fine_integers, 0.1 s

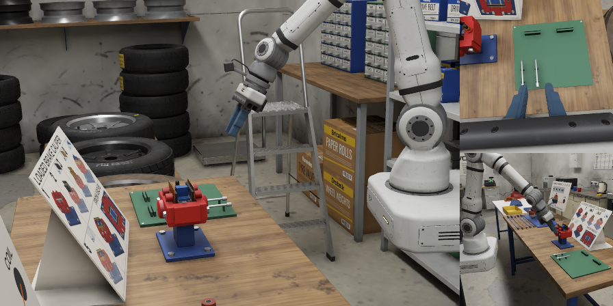R 524 -115 204, 49 11 -87, 23 -97 1, 27. Base. Camera 562 1529 589, -2 -96 -26, -100 3 -3
52425,-11534,20380,-29657,-3440,-7930,2707,0,0,0

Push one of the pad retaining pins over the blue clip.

52336,-11505,18260,-29661,-3443,-7940,2707,-5,0,0
